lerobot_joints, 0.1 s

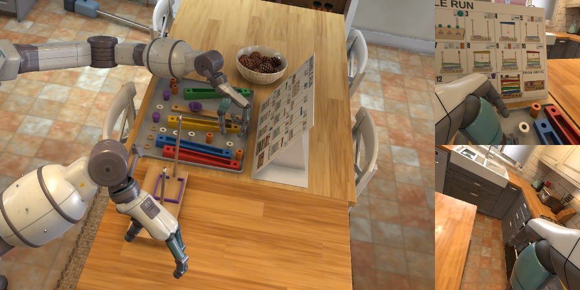R joints 142 66 -73 87 67 -98 43, 777 -553 288, 0 0 -100, 87 -50 0, 119, tips 21 -14 152, 30 130 154, 6 130 155. L joints 110 41 -58 73 84 -58 33, 975 195 46, -3 -57 -82, -100 6 0, 20, tips 22 -30 153, 23 -86 155, 9 -54 92. Torso joints 289. Base. Camera 816 -1385 1345, 6 75 -65, 99 3 12
{"right_j1.pos": 142.3, "right_j2.pos": 65.6, "right_j3.pos": -72.7, "right_j4.pos": 86.9, "right_j5.pos": 66.7, "right_j6.pos": -97.5, "right_j7.pos": 43.4, "right_grip.pos": 100, "right_thumb_x.pos": 21.3, "right_thumb_y.pos": -13.6, "right_thumb_z.pos": 151.9, "right_index_x.pos": 29.9, "right_index_y.pos": 129.6, "right_index_z.pos": 153.6, "right_middle_x.pos": 5.8, "right_middle_y.pos": 130.2, "right_middle_z.pos": 154.5, "left_j1.pos": 109.8, "left_j2.pos": 41.0, "left_j3.pos": -58.4, "left_j4.pos": 73.0, "left_j5.pos": 84.3, "left_j6.pos": -58.4, "left_j7.pos": 32.9, "left_grip.pos": 17, "left_thumb_x.pos": 21.6, "left_thumb_y.pos": -30.1, "left_thumb_z.pos": 153.2, "left_index_x.pos": 22.7, "left_index_y.pos": -86.1, "left_index_z.pos": 154.9, "left_middle_x.pos": 8.9, "left_middle_y.pos": -54.4, "left_middle_z.pos": 92.4, "t1.pos": 289.3, "forward.pos": 0.0, "left.pos": 0.0, "turn_left.pos": 0.0}

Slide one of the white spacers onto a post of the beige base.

{"right_j1.pos": 142.3, "right_j2.pos": 65.6, "right_j3.pos": -72.7, "right_j4.pos": 86.9, "right_j5.pos": 66.7, "right_j6.pos": -97.5, "right_j7.pos": 43.5, "right_grip.pos": 100, "right_thumb_x.pos": 21.2, "right_thumb_y.pos": -13.5, "right_thumb_z.pos": 151.9, "right_index_x.pos": 30.0, "right_index_y.pos": 129.5, "right_index_z.pos": 153.6, "right_middle_x.pos": 5.7, "right_middle_y.pos": 130.2, "right_middle_z.pos": 154.5, "left_j1.pos": 108.9, "left_j2.pos": 40.1, "left_j3.pos": -58.9, "left_j4.pos": 74.3, "left_j5.pos": 82.5, "left_j6.pos": -57.5, "left_j7.pos": 35.0, "left_grip.pos": 17, "left_thumb_x.pos": 21.5, "left_thumb_y.pos": -30.6, "left_thumb_z.pos": 153.2, "left_index_x.pos": 22.7, "left_index_y.pos": -85.9, "left_index_z.pos": 155.0, "left_middle_x.pos": 8.9, "left_middle_y.pos": -54.5, "left_middle_z.pos": 92.6, "t1.pos": 289.2, "forward.pos": 0.0, "left.pos": 0.2, "turn_left.pos": 0.0}
